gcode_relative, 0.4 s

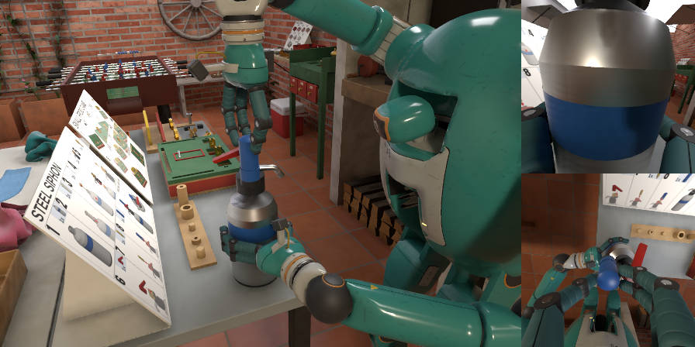R 470 39 306, 1 -1 -100, 22 -98 1, 29, tips 0 -24 145, 12 23 146, -12 22 146. L 466 -27 96, 29 -96 0, -96 -29 0, 84, tips 0 51 145, 12 -50 146, -12 -50 146. Base. Camera 592 561 501, -23 -87 -43, -96 28 -4

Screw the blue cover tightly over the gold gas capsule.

T1 G91 G1 X-0.1 Y-1.1 Z16.3 A0.0 B0.0 C0.0 S34.2
T1 M100 (thumb) 0.0 -3.7 1.2
T1 M100 (index) 0.0 3.8 1.1
T1 M100 (middle) 0.0 3.8 1.1
T2 G91 G1 X-1.4 Y2.5 Z-0.2 A0.0 B0.0 C0.0 S90.4
T2 M100 (thumb) 0.0 3.1 0.1
T2 M100 (index) 0.0 -2.8 0.0
T2 M100 (middle) 0.0 -2.8 0.0
